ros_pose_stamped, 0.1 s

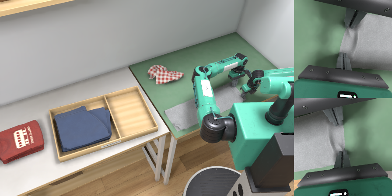R 546 -127 798, 15 11 -98, 41 -91 -4, 4. L 639 -88 797, -18 -3 -98, -40 91 4, 2. Base. Camera -615 614 2166, 64 -5 -76, -4 -100 3
right_pose: {position: {x: 0.5462, y: -0.1266, z: 0.7981}, orientation: {x: -0.974, y: -0.207, z: -0.084, w: 0.039}}
right_gripper: {position: 0.0040}
left_pose: {position: {x: 0.6387, y: -0.0880, z: 0.7974}, orientation: {x: 0.208, y: -0.974, z: -0.003, w: 0.092}}
left_gripper: {position: 0.0015}
base: {forward: 0.0000, left: 0.0000, turn_left: 0.000}

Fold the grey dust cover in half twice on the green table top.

right_pose: {position: {x: 0.5444, y: -0.1214, z: 0.8220}, orientation: {x: -0.974, y: -0.207, z: -0.085, w: 0.033}}
right_gripper: {position: 0.0000}
left_pose: {position: {x: 0.6361, y: -0.0824, z: 0.8181}, orientation: {x: 0.207, y: -0.974, z: 0.009, w: 0.090}}
left_gripper: {position: 0.0000}
